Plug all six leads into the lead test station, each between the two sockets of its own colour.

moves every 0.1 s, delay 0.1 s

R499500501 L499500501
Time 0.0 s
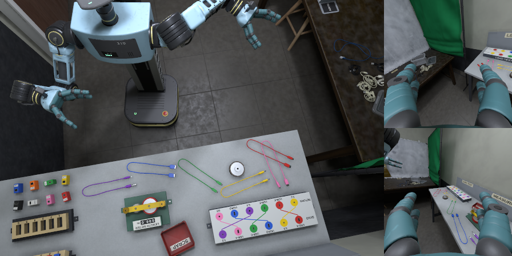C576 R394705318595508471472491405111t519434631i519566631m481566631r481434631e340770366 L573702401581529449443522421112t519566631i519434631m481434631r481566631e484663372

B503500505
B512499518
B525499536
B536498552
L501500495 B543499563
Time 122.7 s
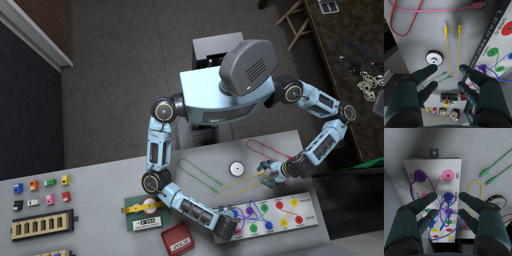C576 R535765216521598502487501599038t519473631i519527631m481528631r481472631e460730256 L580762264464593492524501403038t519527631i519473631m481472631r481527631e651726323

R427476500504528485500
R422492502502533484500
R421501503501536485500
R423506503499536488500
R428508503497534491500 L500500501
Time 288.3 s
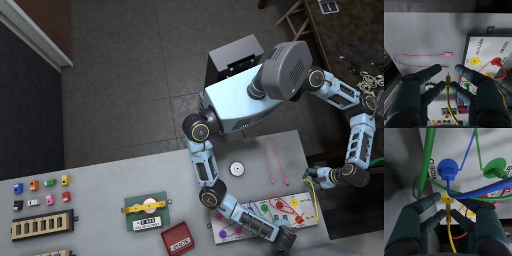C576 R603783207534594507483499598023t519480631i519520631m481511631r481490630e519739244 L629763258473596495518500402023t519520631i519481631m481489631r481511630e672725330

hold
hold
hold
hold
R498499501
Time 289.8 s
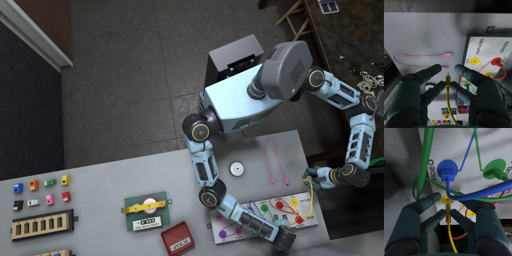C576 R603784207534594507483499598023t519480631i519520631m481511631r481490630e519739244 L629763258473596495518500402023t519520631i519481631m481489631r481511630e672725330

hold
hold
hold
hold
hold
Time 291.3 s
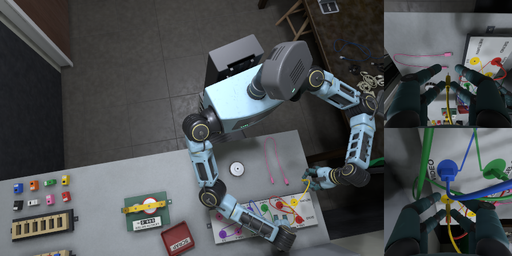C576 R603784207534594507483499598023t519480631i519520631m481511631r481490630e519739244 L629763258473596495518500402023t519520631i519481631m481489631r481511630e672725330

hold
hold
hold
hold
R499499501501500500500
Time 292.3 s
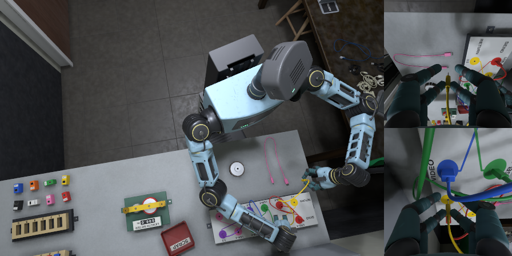C576 R603784207534594508482498598023t519480631i519520631m481511631r481490630e520739244 L629763258473596495518500402023t519520631i519481631m481489631r481511630e672725330

hold
R499501501500500501500
R499499501499500506500
R499498501498500511500
R499499501498500511500
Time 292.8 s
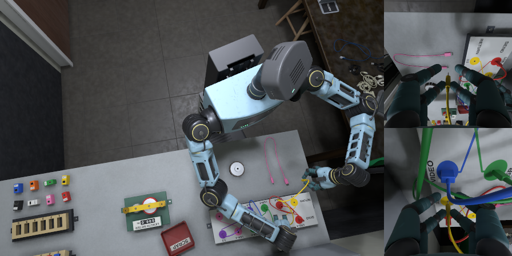C576 R603785207530595508483498598023t519480631i519520631m481511631r481490630e522737244 L629763258473596495518500402023t519520631i519481631m481489631r481511630e672725330

R499501501
R499504501
R499506501
R499507501
R498507501
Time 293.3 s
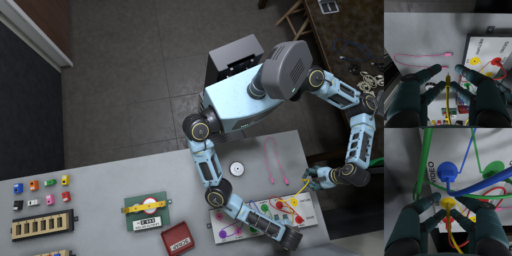C576 R603786207524597507483498598023t519480631i519520631m481511630r481490630e525736244 L629763258473596495518500402023t519520631i519481631m481489631r481511630e672725330

R498505501
hold
hold
hold
hold
hold
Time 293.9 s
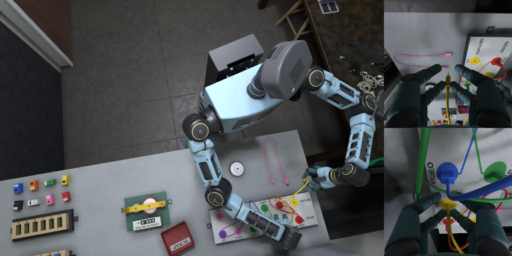C576 R603786207524597506483498598023t519480631i519520631m481511630r481490630e525736244 L629763258473596495518500402023t519520631i519481631m481489631r481511630e672725330

hold
R499501501t500502500i500499500m500501501r500498501
R499499501t500505498i500494498m500496499r500503499
Rt500508497i500488496m500491496r500508497
R499498501t500502500i500497500m500504500r500494501
Ri500501501m500505500r500493501
R498498501m500506501r500492501
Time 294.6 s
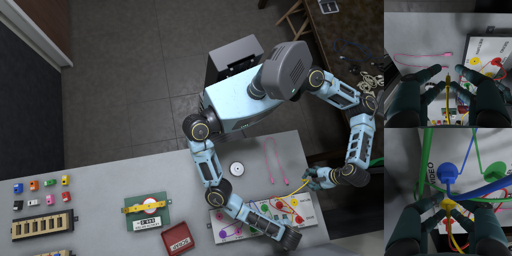C576 R603786207523597507483497598011t519485630i519513630m481513631r481488631e525736244 L629763257473596495518500402023t519520631i519481631m481489631r481511630e672725330

R499496501500500499500m500503501r500497501
R499493501499500499500m500500501
R500491501499500498500m500499500r500501500
R500490502499500498500
hold
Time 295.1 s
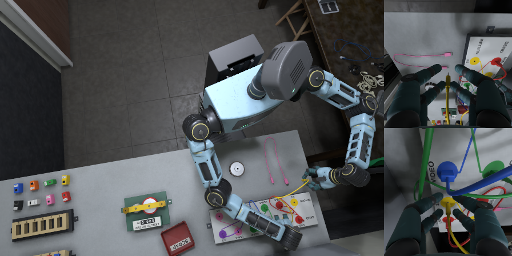C576 R603784207524597506483498598015t519484631i519515631m481516632r481483632e524736244 L629763258473596495518500402023t519520631i519481631m481489631r481511630e672725330

hold
hold
Rr500501500
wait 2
R500499500
R501499500
hold
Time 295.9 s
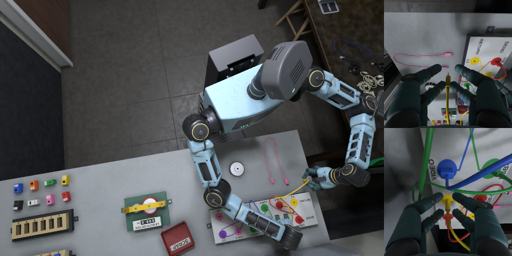C576 R604783207525597506483499598015t519484631i519515631m481516631r481484631e524736244 L629763258473596495518500402023t519520631i519481631m481489631r481511630e672725330

hold
hold
hold
Rt500497500i500504500m500490499r500509499
hold
Rt500497500r500508499
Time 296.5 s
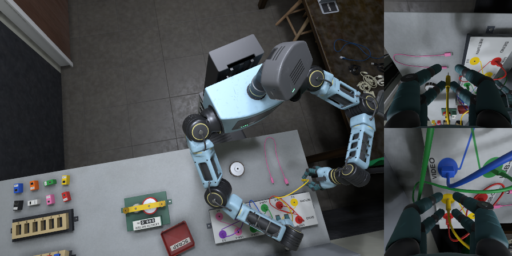C576 R604783207525597506483499598020t519482631i519518631m481510631r481490631e524736244 L629763258473596495518500402023t519520631i519481631m481489631r481511630e672725330

Rm500494499
Rm500492497r500506498
Rm500490496r500509497
Rm500488495r500512495
Rm500486493r500514494
Rm500485492r500516492
Rm500484491r500517491
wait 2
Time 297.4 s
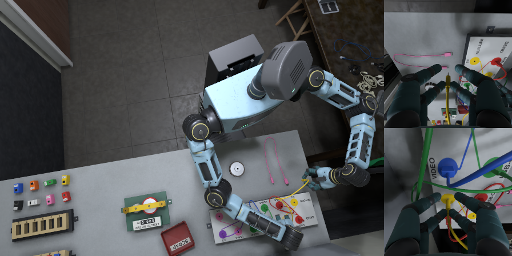C576 R604783207525597506483499598023t519480631i519519631m481508631r481492631e524736244 L629763258473596495518500402023t519520631i519481631m481489631r481511630e672725330

R499500501
R499501501
R499503501
R499505501
R499507501m500496499r500503499
R498509501m500494499r500504499
R498510500m500492498r500505498
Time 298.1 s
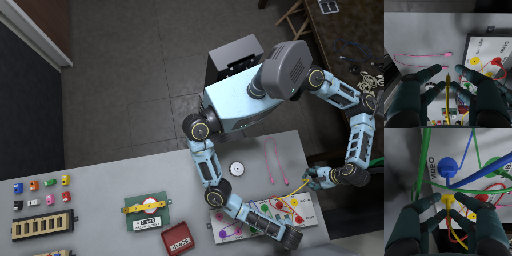C576 R604784208526596506483499598023t519480631i519519631m481509631r481492631e524736244 L629763258473596495518500402023t519520631i519481631m481489631r481511630e672725330

R498511500m500489497r500508498
Rm500487496r500510497
Rm500486495r500512496
hold
hold
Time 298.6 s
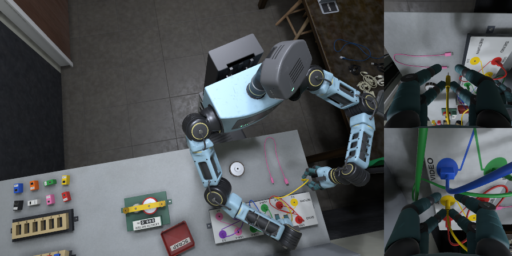C576 R604785208527596506482499598023t519480631i519519631m481508631r481491631e524736244 L629763258473596495518500402023t519520631i519481631m481489631r481511630e672725330

R499502500t500498500i500502500m500515500r500487500 L498497489
R498497500t500497500i500504500m500519499r500482499 L497496477
R498496500t500497500m500522499r500480499 L496500462500499501500
R496492500i500502500m500511500r500490500 L494508453
R494485501m500501500r500499500 L493520450500500500500
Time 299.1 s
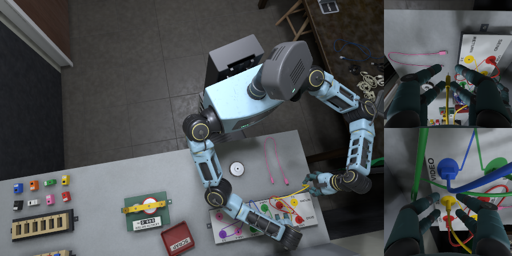C576 R604785207526597506483499598029t519477631i519523631m481527630r481474630e524736244 L628763248472596496518501402023t519520631i519481631m481489631r481511630e668725322

R491477500 L493531452501500499500
R484464499 L494536462501500499500
R478454498500501500500m500498500 L496537473
R477442501499503500500 L497532484500500499500
R481435507497508500500 L498527491
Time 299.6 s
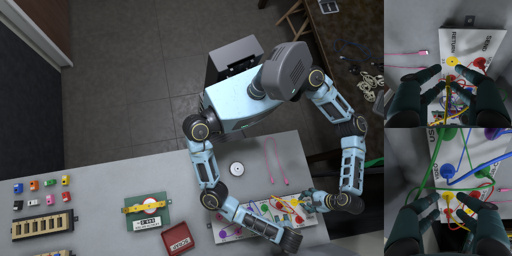C576 R598771207526596505484499599029t519477631i519523631m481523631r481476631e518734241 L626776233472596498518503402023t519520631i519481631m481489631r481511630e659728309

R498440525496516500500 L499517496
R514452544495525499500
R524473563496532498500
R524493574498535498500
R515510576501534498500e510517511
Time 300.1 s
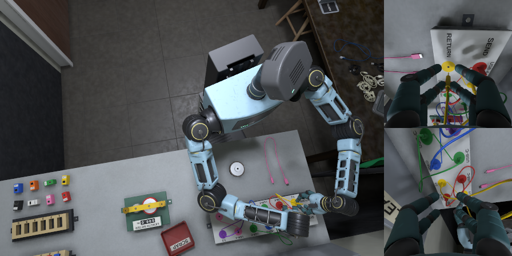C576 R602755223526596490516506599029t519477631i519523631m481523631r481476631e519734242 L626780232473596498518503402023t519520631i519481631m481489631r481511630e657729308

R504520571504532498500e501512507
R494523559505526499500e495509504
R489521545505521500500e493507502
R491514529504513500500e495504501 L498500501
R494508515
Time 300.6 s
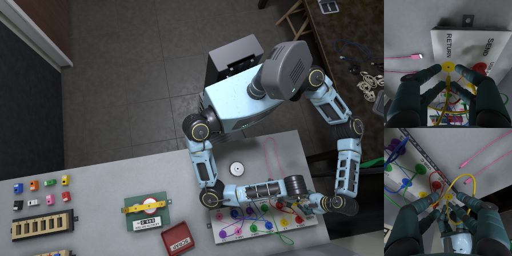C576 R601762244523596486549501587029t519477631i519523631m481523631r481476631e519738244 L626780232473596497518502402023t519520631i519481631m481489631r481511630e657729308

hold
hold
hold
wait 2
L500502501501500499500
L501504501502500498500
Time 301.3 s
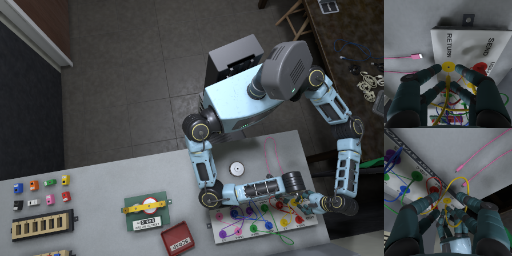C576 R601763246523596486550500586029t519477631i519523631m481523631r481476631e518738244 L626780232473596498518502402023t519520631i519481631m481489631r481511630e657729308

L502507501
L502507501502500497500
hold
hold
hold
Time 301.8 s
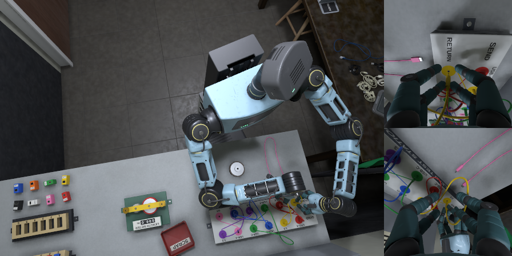C576 R601763245523596486550500586029t519477631i519523631m481523631r481476631e518738244 L627783232476597500518504402023t519520631i519481631m481489631r481511630e656729307

L499500501
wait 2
L499501501
L499503501
L499504501
L499504501499500501500
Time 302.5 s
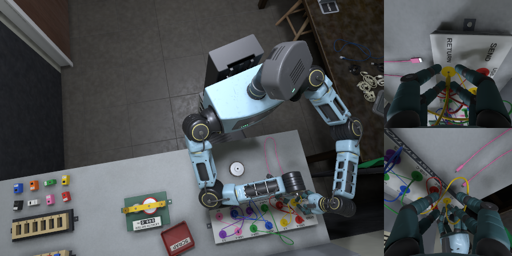C576 R601763245523596486550500586029t519477631i519523631m481523631r481476631e518738244 L627784232476597500518504402023t519520631i519481631m481489631r481511630e656730307

L499504501
L499505501
L499505501500500500500
L499506501
L499507501
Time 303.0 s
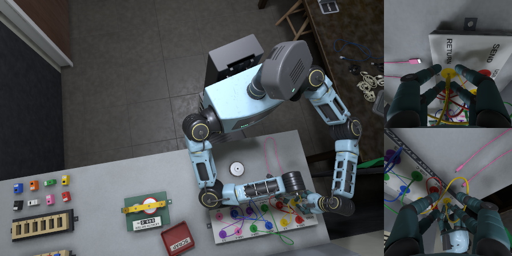C576 R601763246523596486550500586029t519477631i519523631m481523631r481476631e518738244 L627786232475597499518504402023t519520631i519481631m481489631r481511630e656730308

L499507500
L499506501
hold
hold
hold
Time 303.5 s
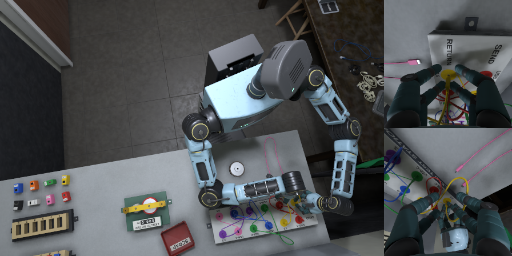C576 R601763246523596486550500586029t519477631i519523631m481523631r481476631e518738244 L627787232475597499518504402023t519520631i519481631m481489631r481510629e656731308

L500502501t500499499i500503499m500502499r500502501
L500499501t500494498i500510497m500509497r500495499
Lt500489496i500517493m500516492r500487494
Lt500485494i500523489m500524487r500478489
Lt500490496i500515493m500522489r500480490
L499498501t500506504i500489506m500493501r500505502
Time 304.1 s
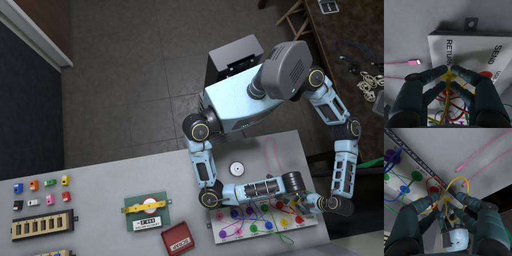C576 R601763245523596486550500586029t519477631i519523631m481523631r481476631e518738244 L627787232475597500518504402000t519509627i519497625m481490630r481511630e656731308

L499495501499499500500i500487506m500492501r500506502
L499492501497499501500m500491501r500507502
L499490502496499501500m500495501r500504501
L499490502496499501500m500499500r500501500
L499492502m500502500r500499500
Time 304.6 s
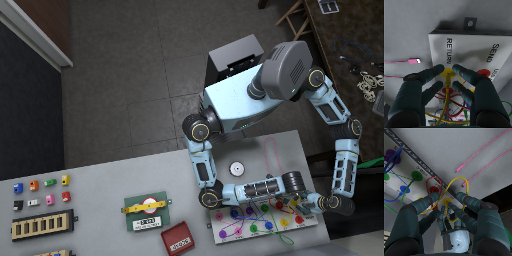C576 R601763245523596486550500586029t519477631i519523631m481523631r481476631e518738244 L627784232475597497519502402014t519515631i519485631m481482631r481517632e658730309

hold
hold
hold
hold
L498499500
hold
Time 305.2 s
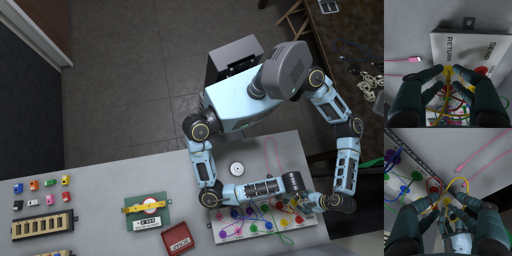C576 R601763245523596486550500586029t519477631i519523631m481523631r481476631e518738244 L627783232474596495519500402015t519515631i519484631m481484631r481516632e658730310

hold
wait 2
Lt500504500i500496501m500510499r500490499
hold
hold
Li500498500m500504499r500496499
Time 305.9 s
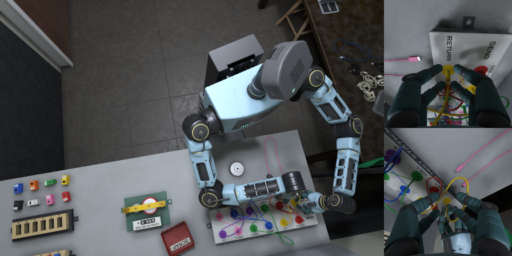C576 R601763246523596486550500586029t519477631i519523631m481523631r481476631e518738244 L627783232474596495519500402021t519519631i519482631m481491631r481510631e658730310

Lm500506498r500493497
Lm500509497r500490496
Lm500511496r500488494
Lm500512494r500486493
Lm500514493r500485492
Lm500515492r500483491
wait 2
L499500501
L500501501
L500503501
L500505501
L500508501
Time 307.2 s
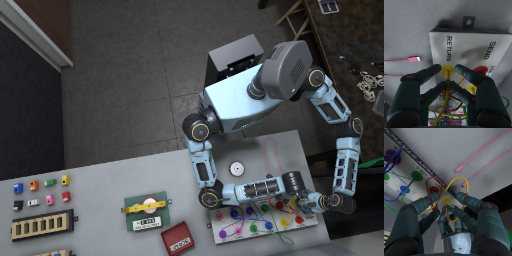C576 R601763246523596486550500586029t519477631i519523631m481523631r481476631e518738244 L627783232474596495519500402023t519519631i519480631m481492631r481508631e658730310

L500510501
L500511501m500503500r500498500
L500512501m500505499r500497500
Lm500507499r500495500
Lm500509498r500492499
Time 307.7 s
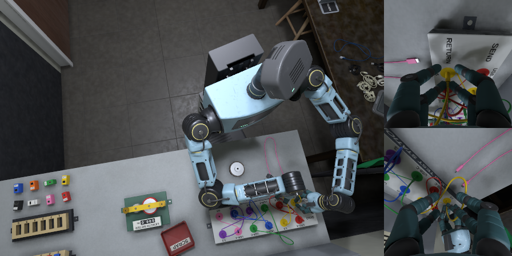C576 R601763246523596486550500586029t519477631i519523631m481523631r481476631e518738244 L627785232473596495519500402023t519519631i519480631m481491631r481508631e658731310

Lm500511497r500491498
Lm500513495r500489496
R500500500 L499507501
hold
R499497500 L499506501t500502500i500499500m500486500r500514500
R496487497501499500500e497487492 L499502501t500504500i500497500m500481499r500519499
R490474492501498499500e489474484 L499497501m500479499r500521499
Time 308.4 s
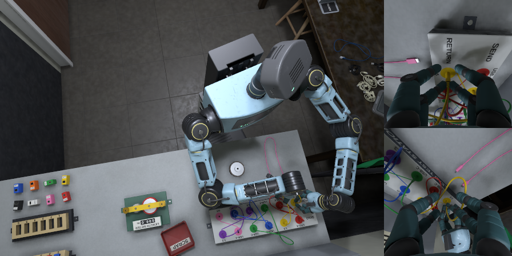C576 R601762245523596487550500586029t519477631i519523631m481523631r481476631e518738243 L627786232473596495519500402026t519521631i519479631m481484631r481516631e657732310

R477464482501496496500e472468479 L500492501t500502500m500488500r500511500
R463460472501495494500e455474482 L501491502m500498500r500501500
R449469460500493491500 L503487503500500500500m500503501
R441482452499492490500 L505479503r500496500
R438496449496492490500 L511467503r500498500
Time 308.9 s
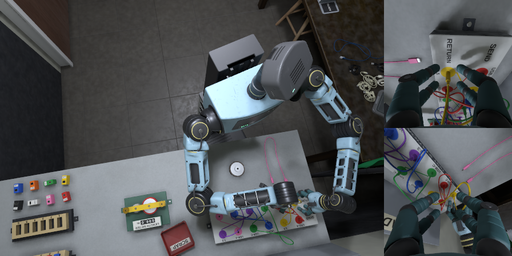C576 R587750234532594489544495590029t519477631i519523631m481523631r481476631e500729237 L628782232474596495519500402030t519523631i519477631m481476631r481524631e659730310

R440503451493492490500 L518457504
R449503459492493492500 L525450506499502499500m500501500
R460501468492495494500 L529448509498504496500
R475499480494497496500 L531454513495509490500
L530463516492515483500
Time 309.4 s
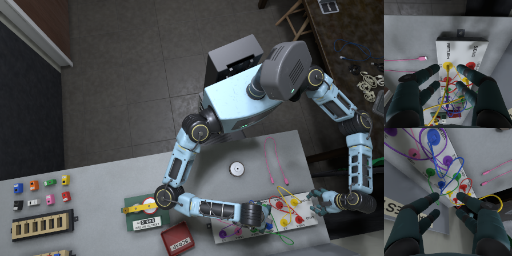C576 R569750218544589485535499594029t519477631i519523631m481523631r481476631e475728243 L637764234477597493516497401030t519523631i519477631m481477631r481523631e664722313

R495500497 L528474518490520477500
R499500500499500500500 L526483520489523474500
L523491520490525473500
L520495520491526474500
L518499520492527474500
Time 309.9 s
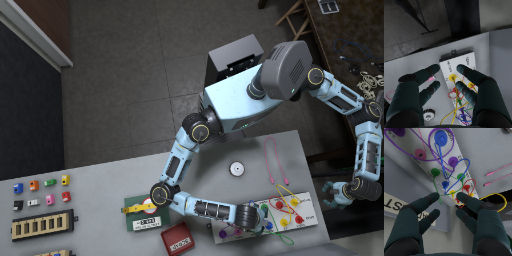C576 R567750217544588484535500594029t519477631i519523631m481523631r481476631e474728244 L648757241506598482482483403030t519523631i519477631m481477631r481523631e671717322

L517500520493528474500
R499499501 L516502520494529475500
L514502519495529475500
L512502518496528477500
L511502516497526478500
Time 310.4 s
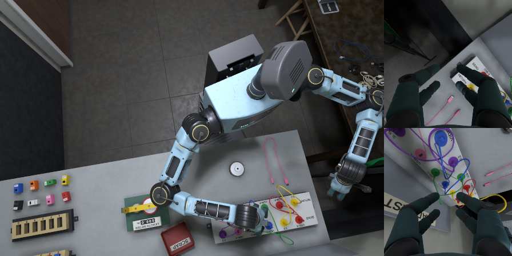C576 R567750217544588484535500594029t519477631i519523631m481523631r481476631e474728244 L655758248529589466442488420030t519523631i519477631m481477631r481523631e675716334

L509501513498522482500
L507500510498518485500
L504500507
L501500504499506495500
hold
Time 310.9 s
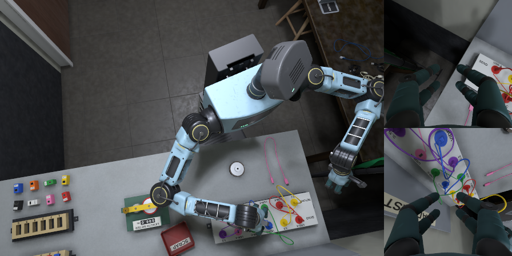C576 R567750217544588484535500594029t519477631i519523631m481523631r481476631e474728244 L658758252536582456424499435030t519523631i519477631m481477631r481523631e677715342

hold
hold
hold
L500499501 B496496507
B488488518
L498498502500500500500 B479478532
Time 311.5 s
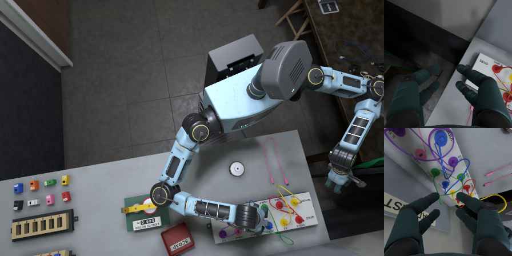C576 R568750217544588484533500594029t519477631i519523631m481523631r481476631e473728243 L658758253537582456424500435030t519523631i519477631m481477631r481523631e674715346

B471470544
B465462554
B460457562
B457453568
B456450572
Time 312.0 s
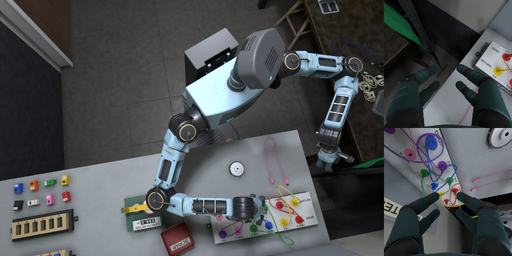C576 R566750230547588493516500599029t519477631i519523631m481523631r481476631e468728237 L648758282544582464437500422030t519523631i519477631m481477631r481523631e645715378

L500500500 B456450572
B457452569
B460456564
B464460557
B470468547
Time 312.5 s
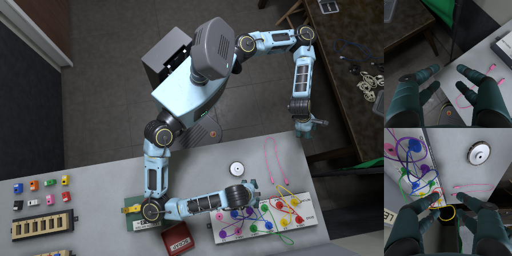C576 R561750245547588504491500600029t519477631i519523631m481523631r481476631e465728228 L627758316552582476458500409030t519523631i519477631m481477631r481523631e602715407

B477476536
B486485523
B494493510
hold
hold
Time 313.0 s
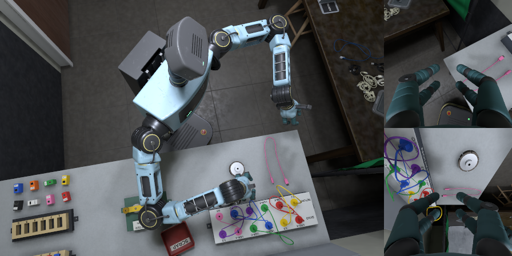C576 R558750250546588509481500598029t519477631i519523631m481523631r481476631e464728225 L617758327554582481467500406030t519523631i519477631m481477631r481523631e587715414

hold
hold
hold
hold
hold
